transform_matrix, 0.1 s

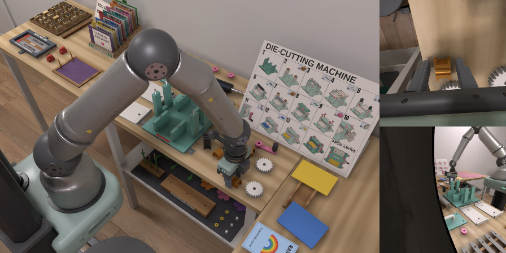R 387 -300 20, 0 0 -100, 100 -3 0, 41. Camera -168 -634 981, 50 45 -74, 63 -78 -5
matrix: 0.031 1.000 -0.002 0.387 1.000 -0.031 -0.005 -0.300 -0.005 -0.001 -1.000 0.020; gripper: 0.041

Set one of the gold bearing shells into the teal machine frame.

gripper: 0.016
